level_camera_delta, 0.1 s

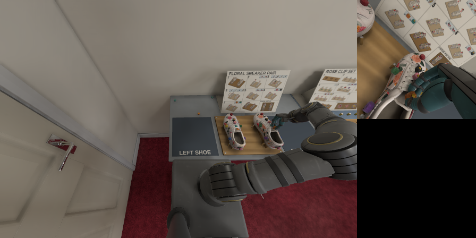R 563 599 351, 0 96 -27, 13 27 95, 10, tips 12 28 105, 20 49 106, 5 51 104. Base. Head 0 56. Camera 1537, 0 83 56, 100 0 0

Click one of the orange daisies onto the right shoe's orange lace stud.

R500503499500500500490t501511497i499495498m500495498 B500500500
